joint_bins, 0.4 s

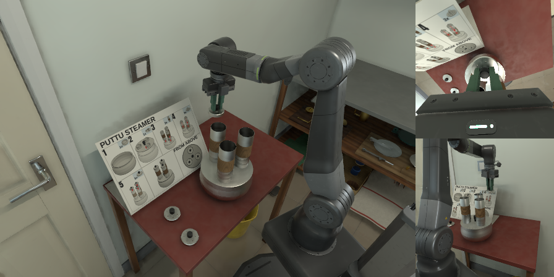R joints -22 26 72 1 81 22, 545 127 299, 0 2 -100, 0 -100 -2, 18. Torso joints 457. Base. Camera -190 590 916, 64 -38 -67, -47 -88 4

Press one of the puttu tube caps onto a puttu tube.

111 108 147 125 130 145 0 128 128 128 128
